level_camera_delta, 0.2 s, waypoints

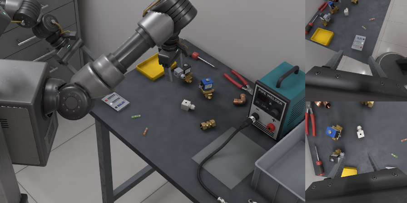R 102 1223 1390, 16 99 2, -50 10 -86, 70. L -225 1216 1400, 64 75 -16, -54 29 -79, 76. Camera 1360, 1 71 71, 100 -2 0

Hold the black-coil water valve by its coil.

R504501514499481497500 L518506499491484489500
